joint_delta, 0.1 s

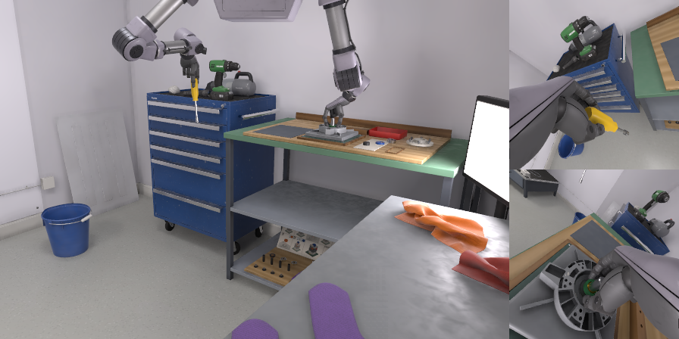R joints 1 16 93 50 -80 -70, 415 -269 916, 0 0 -100, 35 94 0, 29, tips 15 24 124, 22 69 125, 5 67 125, -12 43 56, -28 40 51. L joints -36 40 139 7 -67 44, 321 361 1088, 0 0 -100, -98 -17 0, 20, tips 15 -28 124, 22 -63 125, 5 -62 125, -12 -43 56, -28 -40 50. Torso joints 663. Base. Camera -1446 -301 1243, 94 20 -29, 21 -98 1

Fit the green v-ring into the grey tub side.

R501498499498500500509t500496500i500503500m500507500r500500500l500499501 L499504500500501503485t505462483i498523490m500516492r500500500l500500500 B500500500
